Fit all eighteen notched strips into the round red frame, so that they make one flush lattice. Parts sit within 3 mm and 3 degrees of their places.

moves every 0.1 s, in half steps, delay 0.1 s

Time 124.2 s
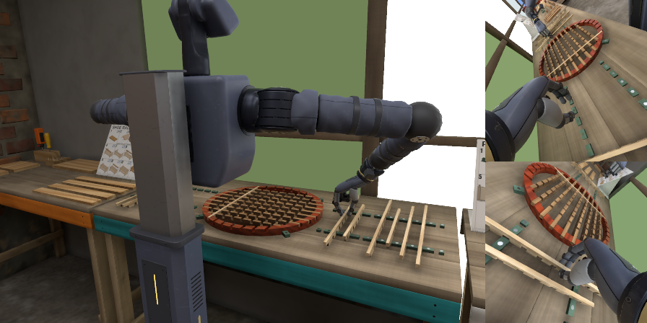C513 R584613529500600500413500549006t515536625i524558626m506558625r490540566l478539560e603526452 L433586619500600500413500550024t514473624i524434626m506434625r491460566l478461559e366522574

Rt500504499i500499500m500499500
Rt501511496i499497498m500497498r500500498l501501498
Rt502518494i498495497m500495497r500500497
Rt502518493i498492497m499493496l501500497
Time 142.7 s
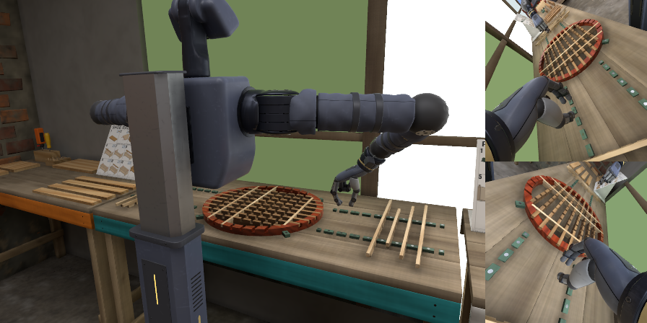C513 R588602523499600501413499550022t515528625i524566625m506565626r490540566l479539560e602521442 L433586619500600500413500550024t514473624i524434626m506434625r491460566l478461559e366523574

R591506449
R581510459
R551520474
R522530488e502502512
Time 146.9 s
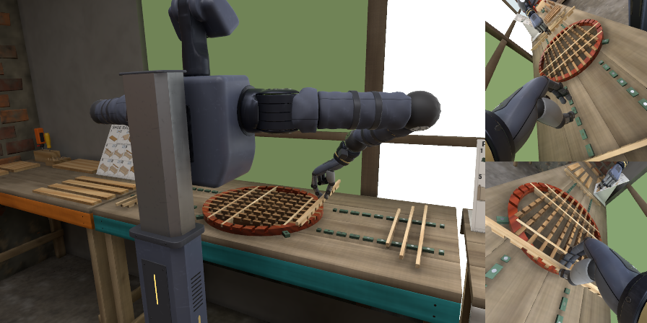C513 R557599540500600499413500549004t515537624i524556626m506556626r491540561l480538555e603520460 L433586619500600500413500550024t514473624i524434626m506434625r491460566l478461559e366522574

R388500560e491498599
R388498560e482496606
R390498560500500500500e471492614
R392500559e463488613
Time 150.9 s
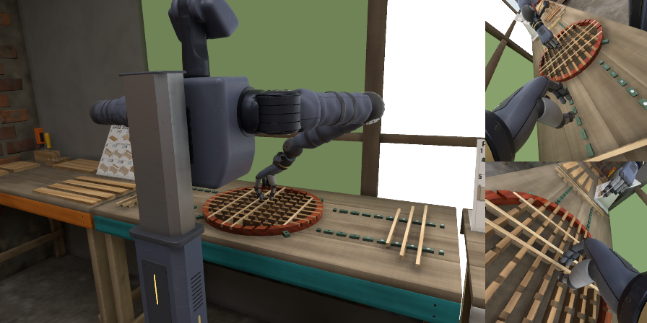C513 R519608561500600500413500550022t515528624i523565625m506565626r491540564l479538558e591522503 L433586619500600500413500550024t514473624i524434626m506434625r491460566l478461559e366523574

R506516497r499500502
R500514498m500500499l500501501
hold
R500502500
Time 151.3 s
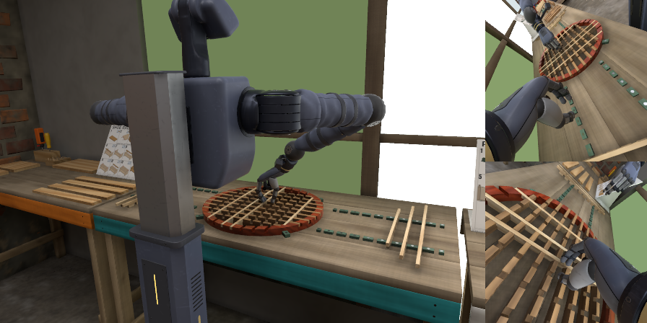C513 R519610561500600500413500550021t515528624i523564625m506565625r490540566l479539560e591523503 L433586619500600500413500550024t514473624i524434626m506434625r491460566l478461559e366523574

R502494500
R502484500i501501500
R509468495
R524460486
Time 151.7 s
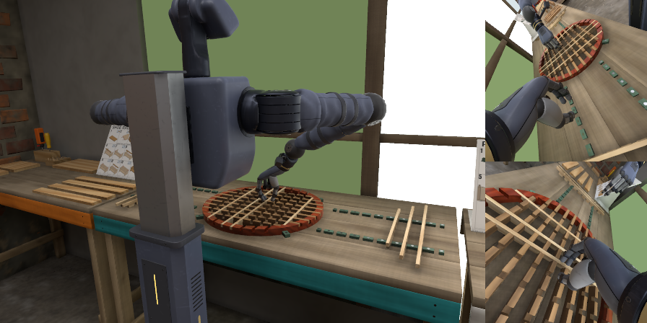C513 R520605560500600500413500550022t515528624i524565625m506565625r490540566l479539560e592521501 L433586619500600500413500550024t514473624i524434626m506434625r491460566l478461559e366523574

R558470469e533484438
R589486450e542498406
R606498441e540506393
R608502439e531510390
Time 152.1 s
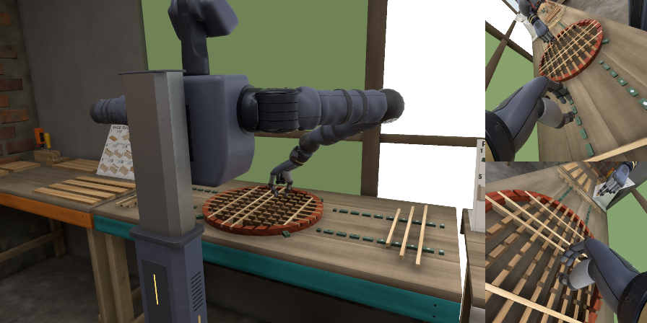C513 R537603551500600500413500550022t515528624i524565625m506565625r490540566l479539560e600520482 L433586619500600500413500550024t514473624i524434626m506434625r491460566l478461559e366522574

R606500441e522510393
R606500441e513504401
R608500441e506500408
R608500441e501498415
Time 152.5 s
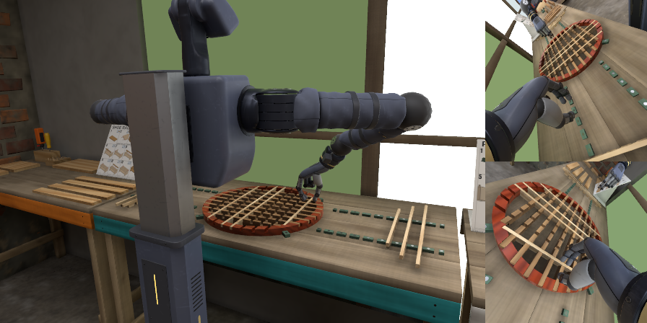C513 R561602537500600500413500550022t515528624i524565625m506565625r490540566l479539560e603521459 L433586619500600500413500550024t514473624i524434626m506434625r491460566l478461559e366522574

R608502441e497498426
R608500443
R608500443
R608502441
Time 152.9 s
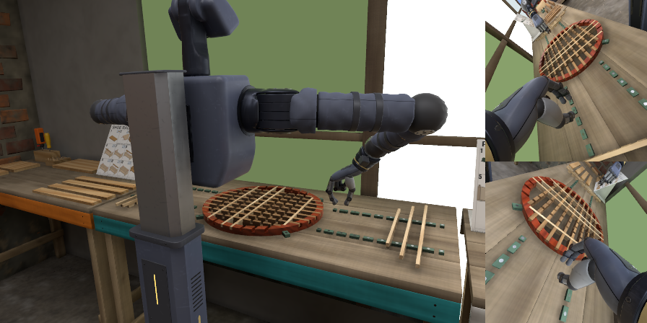C513 R588602523500600500413499550022t515528624i524565625m506565625r490540566l479539560e602521444 L433586619500600500413500550024t514473624i524434626m506434625r491460566l478461559e366522574

R608500441
R606500443
R599504444e498494490
R588508452
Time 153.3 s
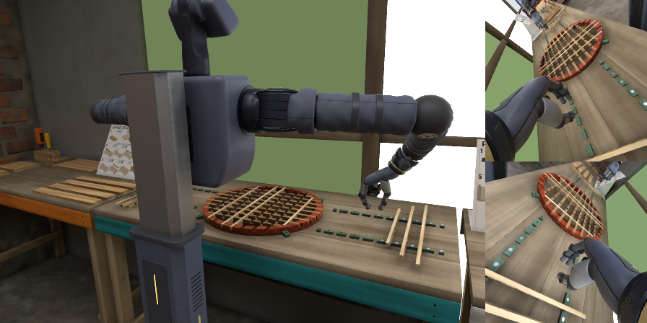C513 R609603511499600500413499550022t515528624i524565625m506565625r490540566l479539560e601521439 L433586619500600500413500550024t514473624i524434626m506434625r491460566l478461559e366522574

R558520471
R526532486
R507522495
R502508500
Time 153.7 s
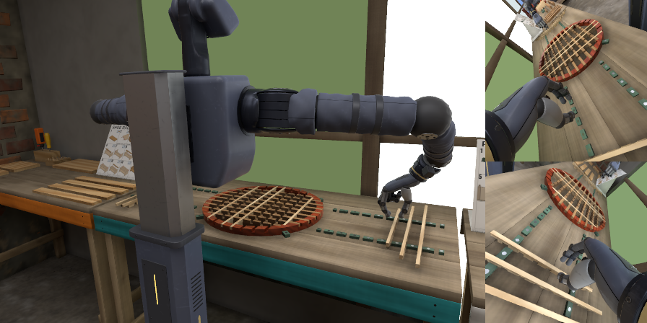C513 R617608507500600500413500550022t515528624i524565625m506565625r490540566l479539560e601523441 L433586619500600500413500550024t514473624i524434626m506434625r491460566l478461559e366522574

hold
hold
R500512498t500503500i499496500m500497500
R500526498t500504500m500496500
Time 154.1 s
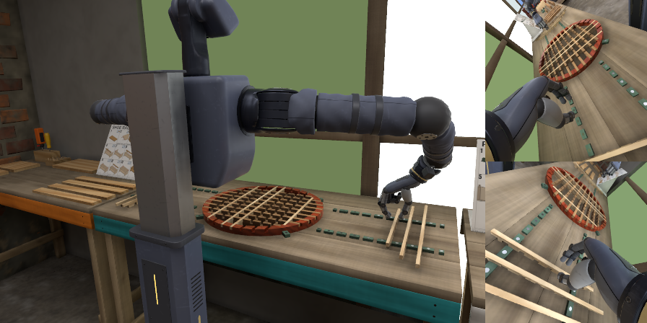C513 R617609507500600500413500550021t515529624i524565625m506565625r490540566l479539560e602523442 L433586619500600500413500550024t514473624i524434626m506434625r491460566l478461559e366522574

R500526498i500495500m500496500
R498518500t500503500i500495500m500496500
R498508500t500503500i500495500m500496500
R500502500t500503500i500495500m500496500
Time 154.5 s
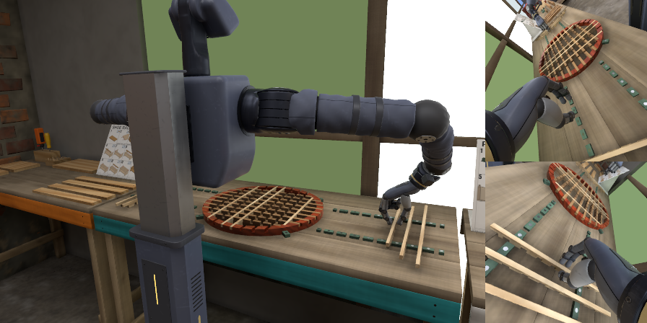C513 R617613507500600500413500550011t515533624i524558625m506560625r490540566l479539560e602525443 L433586619500600500413500550024t514473624i524434626m506434625r491460566l478461559e366522574

Rt500503500i500495500m500496500
Rt500504500i500495500m500496500
Rt500499500i500500499m500495500
Rt500501500i499498499m500499500
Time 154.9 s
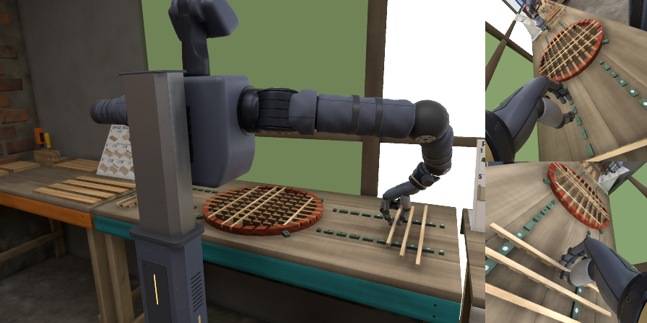C513 R617613507500600500413500550007t515533625i524555625m506555626r490540566l479539560e602525443 L433586619500600500413500550024t514473624i524434626m506434625r491460566l478461559e366522574

Rt501508497i499495498m500498498r500500499l500500499
Rt501516495i498492498m500496497r500500497l500500497
Rt502519494i498491497m499493497
Rt502517494i498490496r500500497l501501497
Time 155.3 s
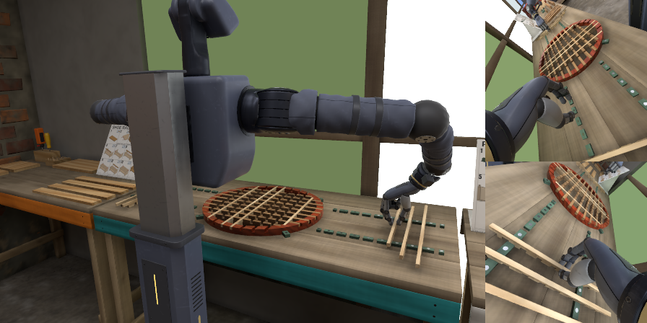C513 R617613507500600500413500550004t515536624i524555626m506555625r490540564l478539557e602525443 L433586619500600500413500550024t514473624i524434626m506434625r491460566l478461559e366522574

Rm499493496l502499498
Rm500493496
Ri498492497l501498499
hold
